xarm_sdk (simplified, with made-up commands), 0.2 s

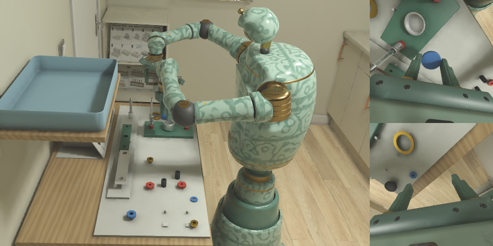R 480 -346 143, -1 -1 -100, 86 -51 0, 84. L 429 -36 135, -1 0 -100, -50 86 1, 40. Base. Camera 474 1469 964, -7 -86 -50, -100 5 7
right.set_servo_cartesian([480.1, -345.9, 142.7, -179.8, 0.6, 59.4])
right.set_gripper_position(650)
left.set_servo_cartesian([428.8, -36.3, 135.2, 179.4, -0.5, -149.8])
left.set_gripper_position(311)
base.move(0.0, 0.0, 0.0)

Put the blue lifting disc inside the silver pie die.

right.set_servo_cartesian([480.1, -345.8, 142.8, -179.8, 0.5, 59.4])
left.set_servo_cartesian([417.2, -82.2, 115.7, 180.0, -0.4, -150.0])
left.set_gripper_position(244)
base.move(-0.1, 0.0, 0.0)
